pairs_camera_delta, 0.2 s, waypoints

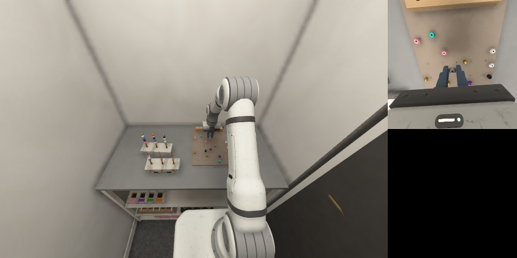R 114 50 910, 0 72 69, 100 -2 2, 17. Base. Camera 1617, 0 -72 -69

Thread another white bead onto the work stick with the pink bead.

position x=-48 y=+4 z=-29 rotation rx=-0.1 ry=-0.1 rz=+0.1 grip=-2 | base forward=+0 left=+0 turn_left=+0.0
